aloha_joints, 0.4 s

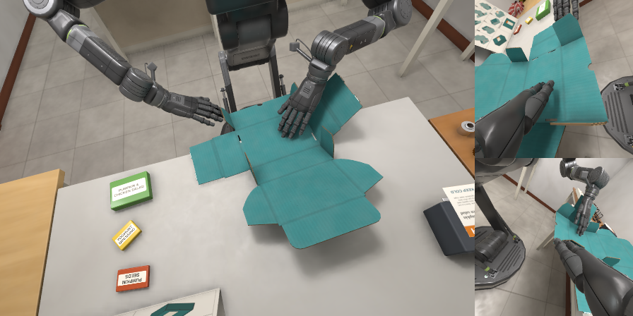R joints 16 83 -52 121 100 -39 -64, 252 -273 824, 1 2 -100, 15 99 2, 28, tips 55 104 74, 26 143 97, 4 152 103, -17 145 97, -40 122 87. L joints 25 36 -53 122 38 -79 7, 312 89 812, -11 18 -98, -57 80 21, 30, tips 55 -104 74, 27 -144 97, 4 -154 101, -18 -146 97, -40 -123 86. Torso joints 332. Base. Camera 797 -138 1467, -49 -2 -87, 18 98 -12
[0.439, 0.632, -0.927, 2.130, 0.666, -1.380, 0.125, 0.31, 0.055, -0.104, 0.074, 0.027, -0.144, 0.097, 0.004, -0.154, 0.101, -0.018, -0.146, 0.097, -0.040, -0.123, 0.086, 0.280, 1.443, -0.910, 2.116, 1.753, -0.676, -1.122, 0.29, 0.055, 0.104, 0.074, 0.026, 0.143, 0.097, 0.004, 0.152, 0.103, -0.017, 0.145, 0.097, -0.040, 0.122, 0.087, 0.332, 0.000, 0.000, 0.000]

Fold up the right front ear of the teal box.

[0.462, 0.603, -0.954, 2.078, 0.682, -1.455, 0.129, 0.16, 0.055, -0.104, 0.074, 0.027, -0.144, 0.096, 0.004, -0.126, 0.123, -0.018, -0.147, 0.096, -0.040, -0.123, 0.086, 0.381, 1.273, -1.015, 2.212, 1.334, -0.766, -0.696, 0.30, 0.056, 0.104, 0.074, 0.026, 0.143, 0.097, 0.005, 0.154, 0.101, -0.017, 0.144, 0.097, -0.040, 0.124, 0.084, 0.333, 0.000, 0.000, 0.000]
